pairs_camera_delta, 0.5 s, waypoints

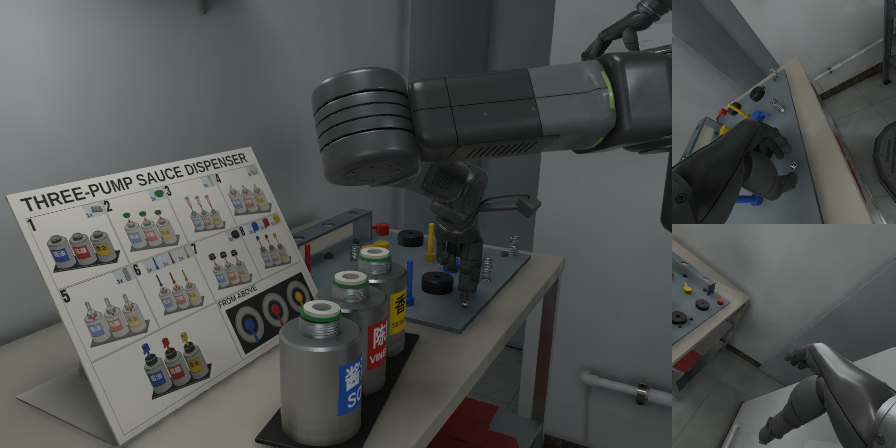R 623 -341 1405, 0 96 27, -83 -16 54, 96, tips 15 -12 123, 21 106 124, 4 106 125, -13 107 122, -28 104 102. L 213 106 1015, -1 96 27, -31 26 -92, 27, tips 15 -26 124, 24 -68 125, 6 -68 125, -10 -41 66, -21 -39 59. Base. Camera 421, 0 -96 -27

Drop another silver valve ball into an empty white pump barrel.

R: position x=+0 y=+0 z=+0 rotation rx=+0.1 ry=+0.0 rz=+0.0 thumb thumb_x=+0 thumb_y=+0 thumb_z=+0 | L: position x=+0 y=+21 z=+4 rotation rx=+0.0 ry=+0.1 rz=-0.3 grip=-1 thumb thumb_x=+0 thumb_y=+0 thumb_z=+0 index index_x=+0 index_y=+0 index_z=+0 middle middle_x=+0 middle_y=+0 middle_z=+0 ring ring_x=+0 ring_y=+0 ring_z=+0 little little_x=+0 little_y=+0 little_z=+0 | base forward=+0 left=+0 turn_left=+0.0
